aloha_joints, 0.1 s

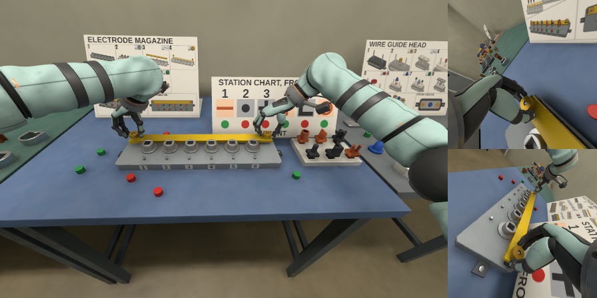R joints 104 52 -54 56 141 -98 -22, 700 -166 56, 0 1 -100, 19 98 1, 30, tips 13 18 104, 18 60 105, 4 61 105. L joints 127 48 -99 63 126 -127 160, 705 243 55, 0 0 -100, -20 -98 0, 30, tips 13 -18 104, 18 -61 105, 3 -60 105. Torso joints 73. Base. Head -3 18. Camera 295 -5 342, 76 -5 -65, -5 -100 2
[2.209, 0.840, -1.722, 1.106, 2.199, -2.213, 2.797, 0.37, 0.013, -0.018, 0.104, 0.018, -0.061, 0.105, 0.003, -0.060, 0.105, 1.812, 0.915, -0.950, 0.972, 2.461, -1.711, -0.384, 0.37, 0.013, 0.018, 0.104, 0.018, 0.060, 0.105, 0.004, 0.061, 0.105, 0.073, 0.000, 0.000, 0.000, -0.052, 0.314]

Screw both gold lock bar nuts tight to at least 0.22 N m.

[2.218, 0.805, -1.753, 1.046, 2.261, -2.251, 2.857, 0.27, 0.013, -0.022, 0.104, 0.018, -0.057, 0.105, 0.003, -0.055, 0.105, 1.830, 0.878, -0.947, 0.900, 2.503, -1.792, -0.437, 0.27, 0.013, 0.022, 0.104, 0.018, 0.056, 0.105, 0.004, 0.057, 0.105, 0.073, 0.000, 0.000, 0.000, -0.052, 0.314]
